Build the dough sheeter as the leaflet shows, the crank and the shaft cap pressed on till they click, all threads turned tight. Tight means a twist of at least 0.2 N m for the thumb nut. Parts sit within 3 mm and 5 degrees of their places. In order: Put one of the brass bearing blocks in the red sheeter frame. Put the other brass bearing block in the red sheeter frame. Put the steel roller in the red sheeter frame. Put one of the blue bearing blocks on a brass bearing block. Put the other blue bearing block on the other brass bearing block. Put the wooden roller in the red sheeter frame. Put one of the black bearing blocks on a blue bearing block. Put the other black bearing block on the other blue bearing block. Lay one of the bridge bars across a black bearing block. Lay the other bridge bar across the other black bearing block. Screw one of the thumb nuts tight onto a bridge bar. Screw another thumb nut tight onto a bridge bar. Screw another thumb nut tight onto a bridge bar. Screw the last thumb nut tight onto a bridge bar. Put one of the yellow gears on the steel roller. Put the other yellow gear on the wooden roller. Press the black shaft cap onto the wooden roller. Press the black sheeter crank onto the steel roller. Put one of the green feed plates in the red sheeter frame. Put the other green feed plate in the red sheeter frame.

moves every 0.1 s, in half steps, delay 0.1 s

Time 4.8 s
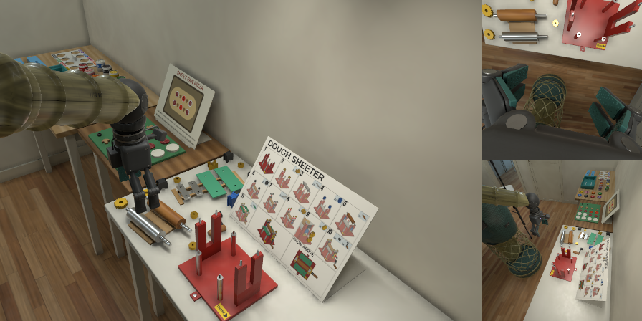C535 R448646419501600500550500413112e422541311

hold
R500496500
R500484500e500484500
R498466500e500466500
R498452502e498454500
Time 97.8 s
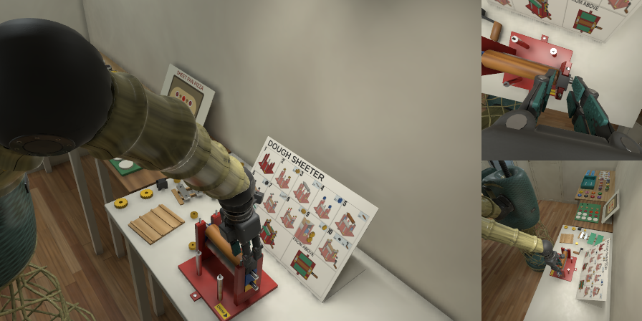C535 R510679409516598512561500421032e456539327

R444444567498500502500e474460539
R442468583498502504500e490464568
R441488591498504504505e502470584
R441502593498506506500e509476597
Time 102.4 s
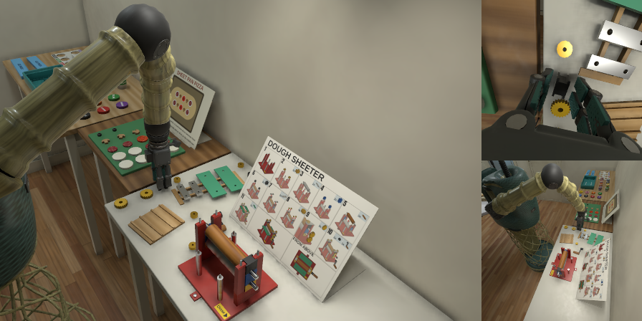C535 R438720526500600499545500410041e451567455

hold
hold
hold
hold
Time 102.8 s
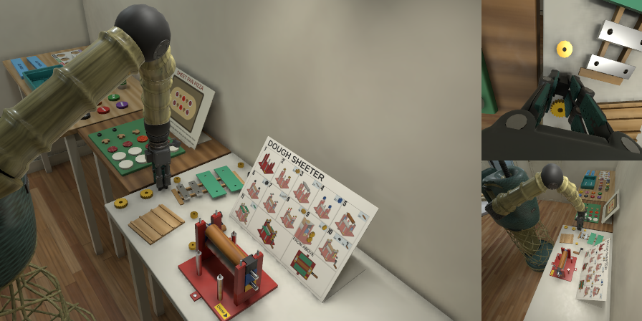C535 R438721526500600499545500410022e451568454

hold
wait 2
R500484498
R502464494
R513440479e508456458
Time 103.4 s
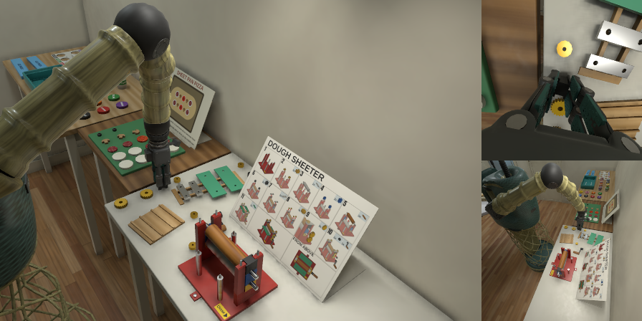C535 R438718526500600499545500410022e451567454

R524426459500498500500e517444437
R535424442500496500500e524442421
R542432430500494500500e529448413
R544444422500494500500e529454409
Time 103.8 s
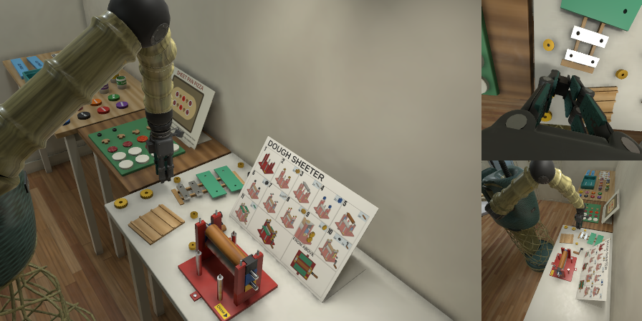C535 R444703516500600500546500411022e453555442

R548448418498494500500e527460407
R548452418498492500500e527464405
R548452418498492500500e525468401
R548454416498492500500e521470399
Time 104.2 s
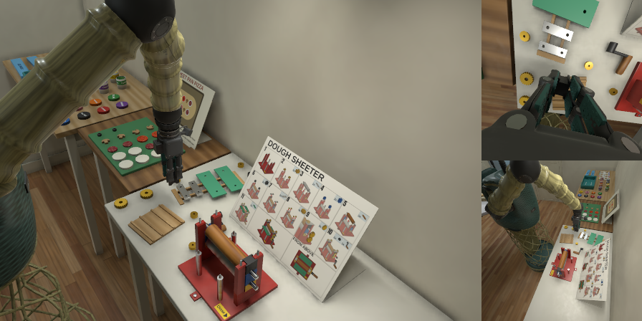C535 R454692499500600500551500414022e459546422

R551454415498492500500e518472395
R550454417500492500500e516476395
R550454417500492500500e512478392
R548454416498494500500e508482392
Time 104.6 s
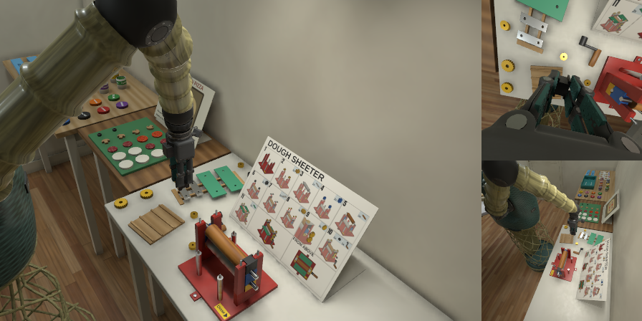C535 R464682481500600500556500417022e463540399

R548454418498494500500e506488392
R550456417498492500500e502492390
R553464415498492498500e500496392
R551474415
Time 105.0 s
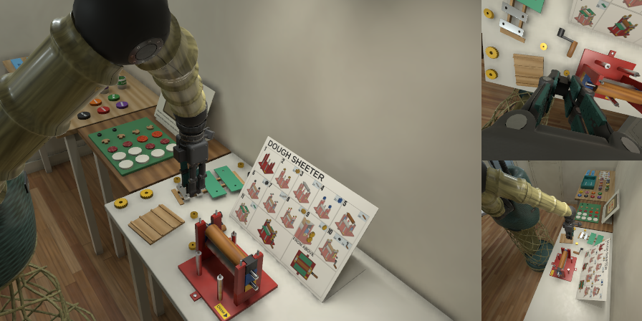C535 R475673462500600500560500420022e465537375

R548488418500498500500
R537512438
R526534457498500500500e513518477
R513538481e514516501
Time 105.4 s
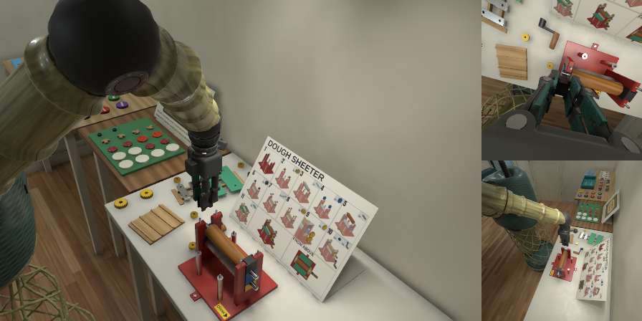C535 R484673447500600501562500421022e465539356

R504528496e512510509
R500514502
hold
R500502500
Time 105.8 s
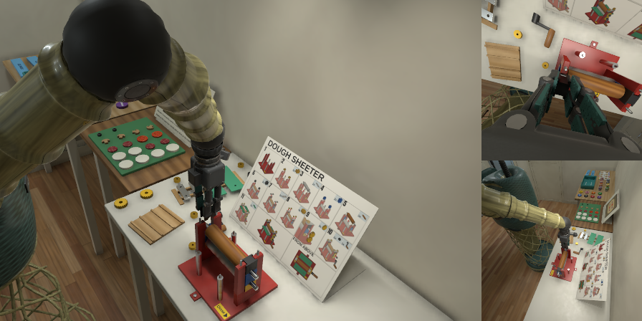C535 R485678445501600500562499421022e467541357

hold
hold
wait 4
R498500502
hold
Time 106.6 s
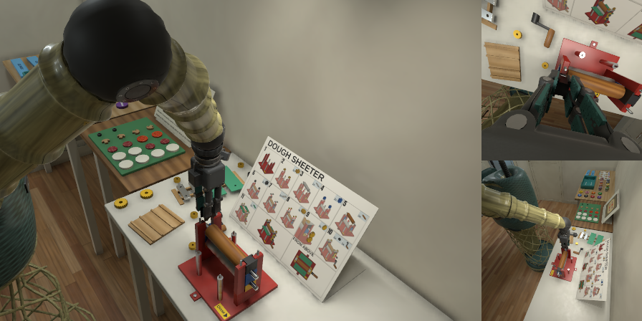C535 R485678445501600500561500421022e467541357

hold
hold
R500506500
R500512500
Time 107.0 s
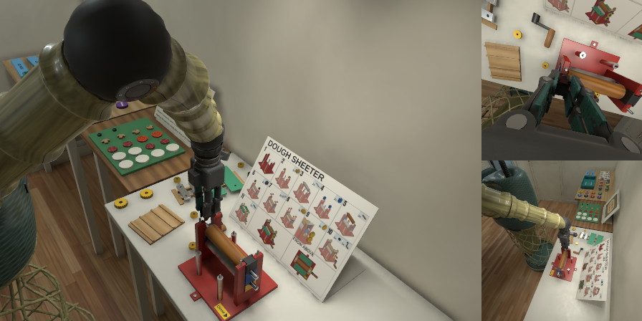C535 R485678445501600500562500421022e467541357

R500516502
R500514502
hold
hold
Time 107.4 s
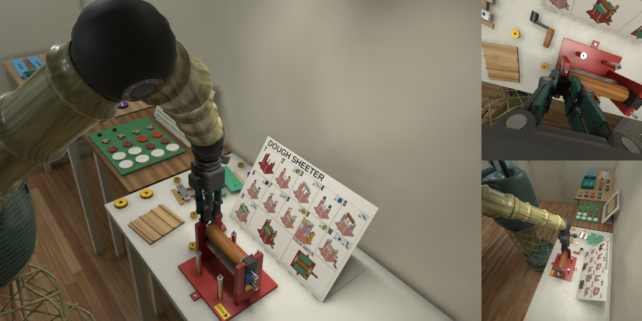C535 R485681445500600499562499421022e468542359

hold
R498510500
R498522500
R498528500e511514511
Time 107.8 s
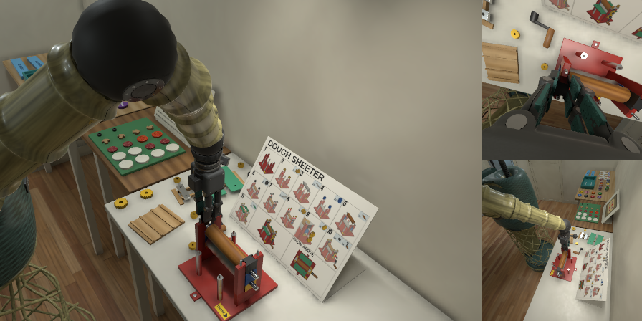C535 R485683445501600500561499421022e468542360

R498526500e514516509
R498522500
R498516500
hold
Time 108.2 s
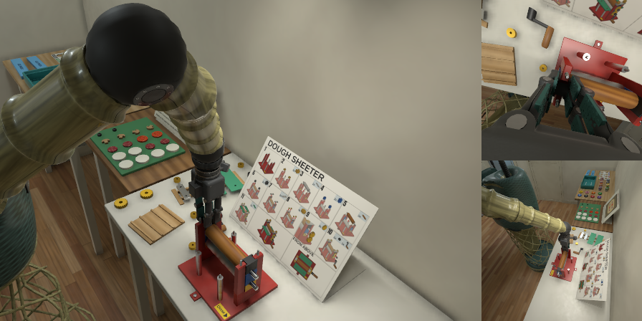C535 R485688445501600500561500421022e471545362

R498502500
hold
hold
R498500500500500500510
hold
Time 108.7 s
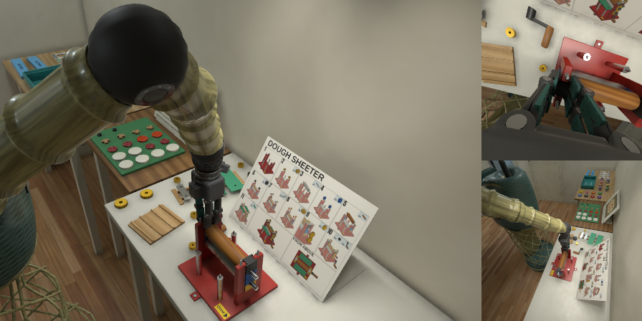C535 R485689445501600500561499421027e471545363

hold
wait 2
R500498500
R500490500
R500476500
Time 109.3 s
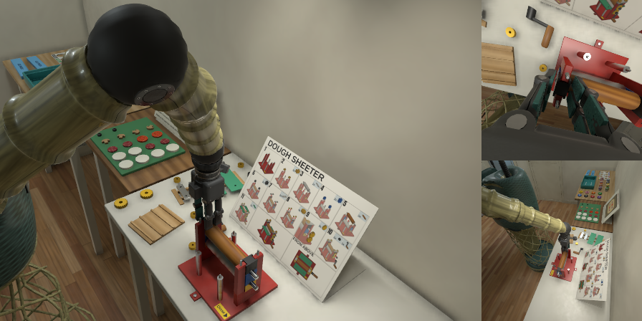C535 R485688445501600500561500421032e471545363

R498456506
R493432516e477476479
R486430535500498500500e480478495
R477448557500496500500e487482527
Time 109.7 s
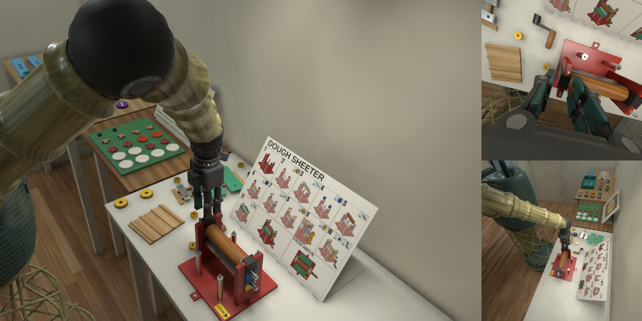C535 R484677448501600500561500421032e468541359

R470480579500482500503e503498558
R465510592500462500500e520520575
R463530594500446502504e532538582
R465540592500438502500e536548582
